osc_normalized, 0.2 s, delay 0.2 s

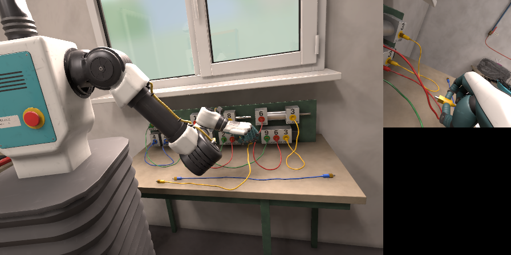R 310 -591 106, 1 -42 -91, -42 -83 38, 1, tips 17 34 106, 19 55 110, 6 45 62, -10 43 56, -22 42 51. Base. Camera -553 -402 478, 95 6 -29, 1 -99 -14

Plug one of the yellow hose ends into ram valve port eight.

[0.248, 0.043, -0.126, 0.260, -0.153, 0.094, 1.00, 0.007, 0.036, -0.030, 0.013, -0.026, -0.035, 0.000, -0.007, 0.006, 0.002, -0.002, 0.010, 0.000, 0.000, 0.000, 0.000, 0.000, 0.000]
